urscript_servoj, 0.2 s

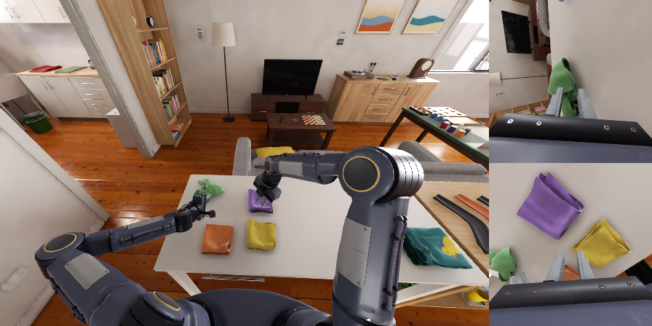R joints -21 41 -4 93 -8 50 71, 488 -45 990, 0 18 -98, -74 -66 -12, 22. L joints 65 75 62 120 -163 44 -11, 549 219 902, 83 -17 -53, -52 10 -85, 26. Torso joints 573. Base. Camera 57 6 1594, 75 4 -66, 5 -100 0
servoj([-0.3609, 0.7138, -0.0711, 1.6148, -0.1471, 0.8707, 1.2361]) # right
rq_move(203) # right
servoj([1.1320, 1.3094, 1.0737, 2.1013, -2.8515, 0.7716, -0.1847]) # left
rq_move(196) # left
set_torso([0.573])
set_base([0.000, 0.000, 0.0000])

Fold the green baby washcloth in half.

servoj([-0.3600, 0.7160, -0.0711, 1.6158, -0.1473, 0.8678, 1.2356]) # right
servoj([1.1508, 1.3813, 1.0931, 2.0754, -2.8574, 0.7784, -0.2548]) # left
set_torso([0.574])
set_base([0.000, 0.000, 0.0001])
